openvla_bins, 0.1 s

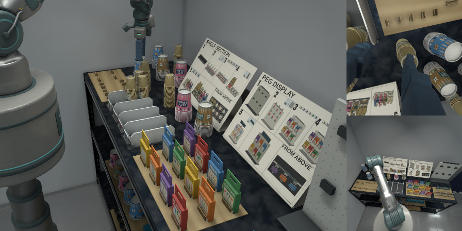R -154 -296 1570, -6 80 60, 9 -59 80, 52. Base. Camera 746, 2 -86 -51

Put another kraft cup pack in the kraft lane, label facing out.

130 127 138 127 138 131 146 128 128 128
